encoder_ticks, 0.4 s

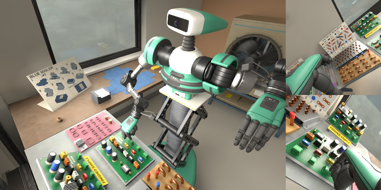R joints 29 33 -60 120 6 -85 65, 402 -50 45, 1 0 -100, 100 1 1, 0, tips 21 44 80, 18 46 124, 6 44 74, -10 40 66, -22 39 60. L joints 112 116 -69 130 99 -88 16, 297 420 394, 0 -1 -100, -100 0 0, 96, tips 15 12 123, 21 -106 124, 4 -106 125, -13 -107 122, -28 -104 102. Torso joints 311. Base. Camera 775 449 783, -56 -60 -57, -73 69 0
2380,2429,1362,3417,2111,1082,2783,0,21,44,80,18,46,124,6,44,74,-10,40,66,-22,39,60,3320,3365,1258,3528,3170,1052,2229,96,15,12,123,21,-106,124,4,-106,125,-13,-107,122,-28,-104,102,311,0,0,2048

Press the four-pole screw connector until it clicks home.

2362,2441,1357,3407,2101,1108,2788,0,21,44,81,17,48,125,6,44,74,-10,40,66,-22,38,60,3318,3359,1259,3527,3168,1051,2234,96,15,12,123,21,-106,124,4,-106,125,-13,-107,122,-28,-104,102,310,0,0,2048
